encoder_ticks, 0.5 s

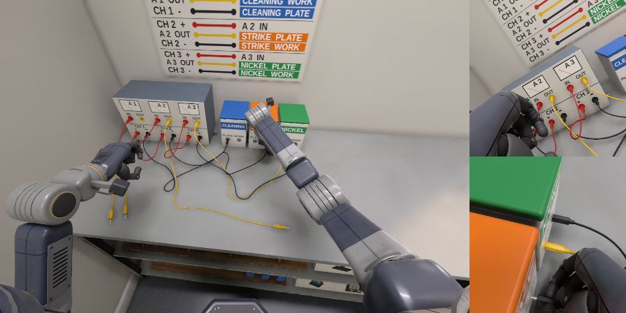R joints -3 65 -36 38 6 -91 138, 702 -134 36, 48 23 -84, -20 -91 -37, 0, tips 15 36 105, 19 56 108, 7 45 63, -10 43 56, -22 42 51. L joints 81 29 -60 129 40 -71 7, 472 271 180, 47 -15 -87, -88 0 -48, 10, tips 18 -29 107, 18 -65 108, 6 -44 74, -10 -40 66, -21 -39 60. Torso joints 499. Base. Head 0 46. Camera 114 1 581, 70 0 -72, 0 -100 0
2011,2785,1640,2479,2118,1017,3618,0,15,36,105,19,56,108,7,45,63,-10,43,56,-22,42,51,2968,2382,1365,3515,2501,1236,2132,10,18,-29,107,18,-65,108,6,-44,74,-10,-40,66,-21,-39,60,499,0,0,2048,2047,2569

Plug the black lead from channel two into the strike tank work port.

2000,2805,1644,2435,2121,1039,3613,0,21,58,91,23,35,93,7,45,63,-10,43,56,-21,42,52,2966,2383,1365,3513,2500,1237,2133,10,18,-29,107,18,-65,108,6,-44,74,-10,-40,65,-21,-39,60,499,0,0,2048,2047,2570
